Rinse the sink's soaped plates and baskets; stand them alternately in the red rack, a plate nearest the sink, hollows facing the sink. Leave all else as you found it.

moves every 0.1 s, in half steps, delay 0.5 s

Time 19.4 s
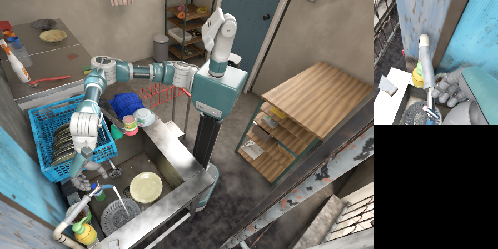C549 R435671324543589489420532449052t515513625i521580625m504580625r487581622l472583609e426626425

R519606553520548485500e492530512
R521614551518546490500e492536512
R523620551516544492500e494538508
R525622551514542494500
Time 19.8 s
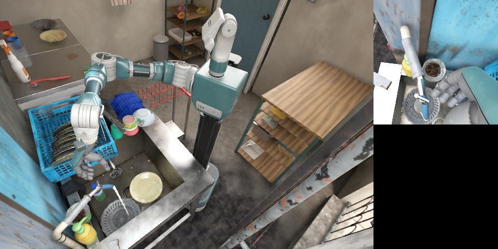C549 R437669331548586485414544474052t515513625i521580625m504580625r488581622l472583609e426624427

R525624553512538494500
R525624553510534496500
R525624553508530500500
R525622555506526500500
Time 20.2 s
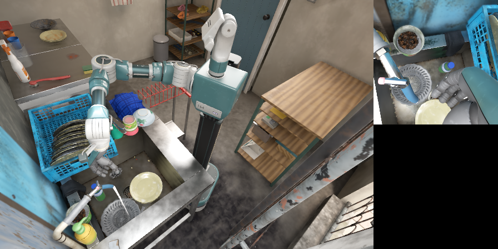C549 R440692341550584479416553510052t515513625i521580625m504580625r488581622l472583609e424629431

R526622557504522502500e502546504
R526622559502520502500e502542506
R526620561500514502500
R524620563500510502500
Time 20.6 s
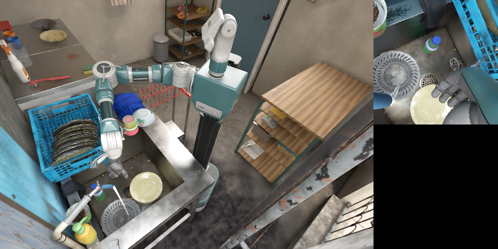C549 R445718352547584473424555536052t515513625i521580625m504580625r488581622l472583609e423638433

R522618565498506504500
R520616565496504504500
R518608566494500504500
R518594560494498504500
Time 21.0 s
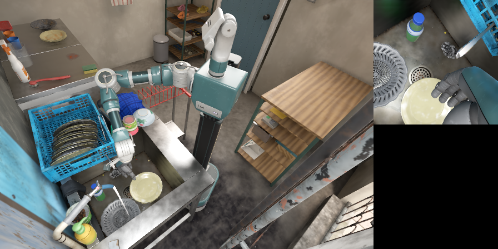C549 R450743364542585468431553549052t515513625i521580625m504580625r488581622l472583609e423648434

R513566546496496502500e510534506
R511540528e506518502
R504516512e502506500
hold
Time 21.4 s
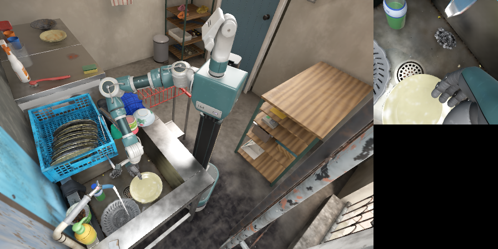C549 R454768377539585465432553551052t515513625i521580625m504580625r488581622l472583609e425659436

R502498500
hold
R502500502500500502500
R496508504504500504500
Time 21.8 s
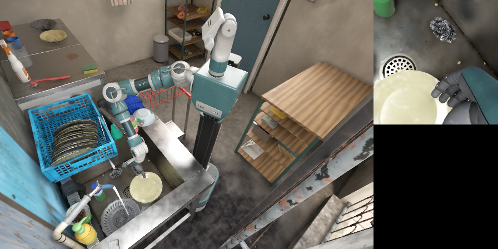C549 R457781385539585464430553548052t515513625i521580625m504580625r488581622l472583609e427667438

R492520510510502508500
R482540518518506512500
R475558525524510515500
R469570527522512517500
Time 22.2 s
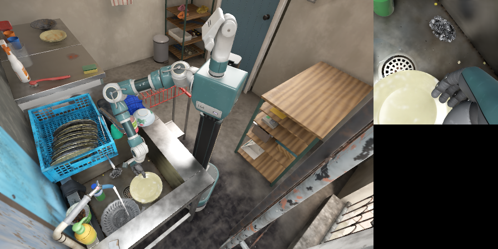C549 R457781385539585464430553548052t515513625i521580625m504580625r488581622l472583609e427667438

R473570525518512518500
R482564518512510512500
R492554508506506508500
R504540498
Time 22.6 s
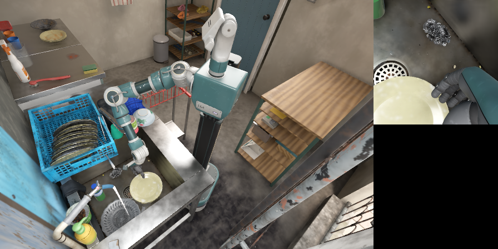C549 R453787388533590471429544555052t515513625i521580625m504580625r488581622l472583609e429670435

R514528490
R522514481
R529506475e517510474
R535500469e517508470
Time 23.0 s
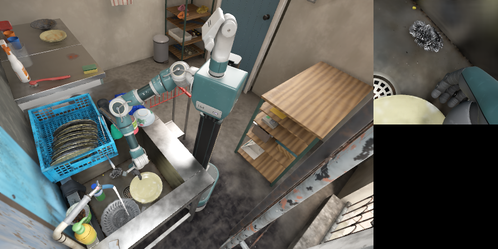C549 R448802393523595480430530564052t515513625i521580625m504580625r488581622l472583609e435679427

R543498463
R545498461
R543498463m500498500
R541500465
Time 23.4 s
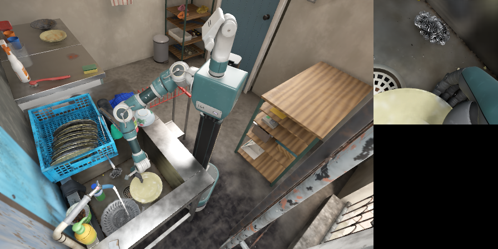C549 R450807391521596480429529565052t515513625i521580625m504581625r488581622l472583609e439685424

R539500467
R535498469i500498500
R527498477m500498501
R518500486
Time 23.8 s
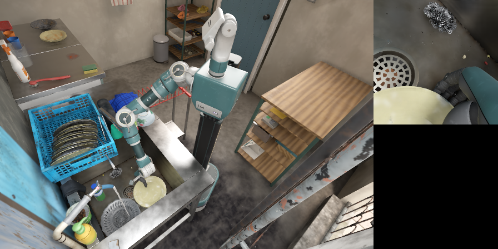C549 R458807383521596480429529565053t515513625i521581625m504582625r488581622l472583609e443687418

R508496494m500498500
R496484502
R484470508500502500500
R470448505498510502500
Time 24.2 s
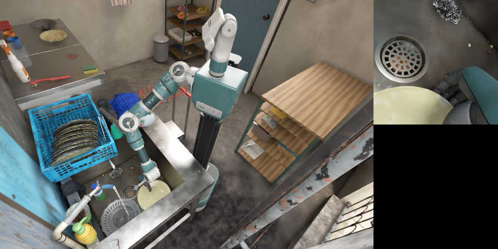C549 R465807376521596480429529565053t515513625i521581625m504581625r488581622l472583609e447689412

R460432491494522502500i500501500m500501500
R451436471490540506500
R449456459486556506500
R451476451482564508500
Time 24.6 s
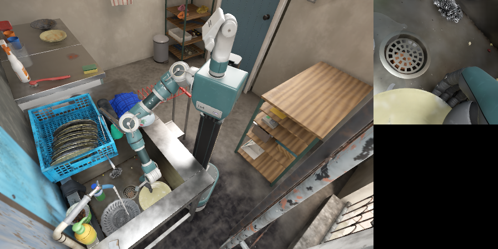C549 R466805375521596480429529565051t515513625i521580625m504579625r488581622l472583609e448689411

R453488449480568507500
R457496451480570507500e510508488
R457500455480570505500e512508488
R459502459480566503500
